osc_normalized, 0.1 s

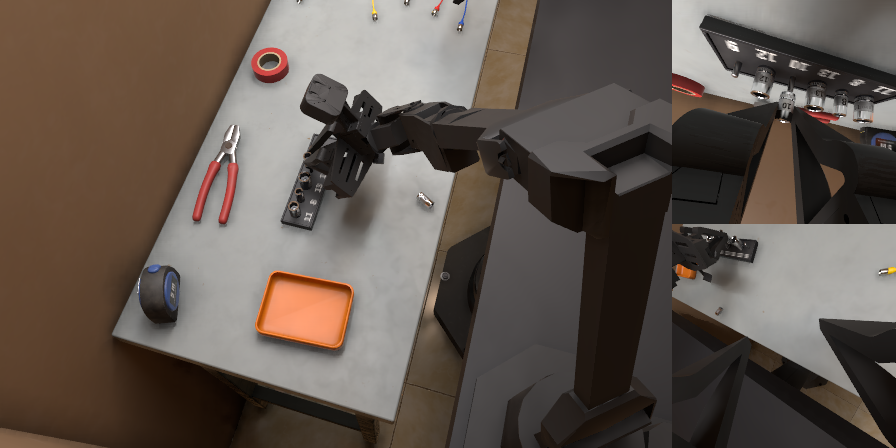R 313 -92 144, 27 51 -81, 56 -77 -30, 66. L 452 183 50, 77 -1 -64, 1 100 -1, 14. Camera 235 586 735, 19 -40 -89, -95 -29 -8

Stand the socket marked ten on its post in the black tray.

[0.000, 0.000, 0.000, 0.000, 0.000, 0.000, -1.00, -0.002, 0.002, -0.004, 0.000, 0.000, 0.000, 0.69]
